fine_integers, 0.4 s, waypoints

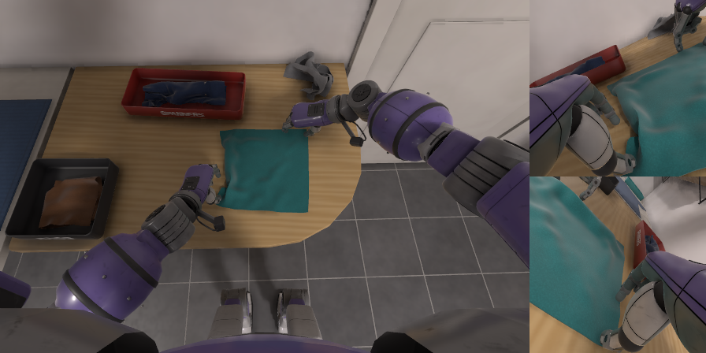R 503 -91 20, 22 15 -96, 9 98 17, 28, tips 15 18 124, 15 77 125, 7 44 74, -10 40 66. L 336 121 23, 21 -20 -96, -98 -5 -21, 28, tips 15 -17 124, 15 -76 125, 6 -44 74, -10 -40 66. Base. Head 0 66. Camera 88 0 639, 41 0 -91, 0 -100 0
50252,-9128,2041,1654,29122,2415,2752,1516,1753,12418,1528,7657,12533,665,4352,7429,-1012,4009,6607,33580,12103,2349,-22274,21582,-4615,2817,1520,-1691,12408,1508,-7631,12521,614,-4384,7398,-996,-3991,6616,0,0,0,-8,11526

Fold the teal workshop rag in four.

50024,-8854,1487,1654,29158,2595,2607,1983,1934,12455,1531,7664,12531,663,4353,7440,-1011,4009,6617,33552,12237,2317,-22128,21752,-4605,2845,1485,-1637,12409,1428,-7575,12518,609,-4315,7373,-995,-4000,6562,9,-49,1,-8,11504
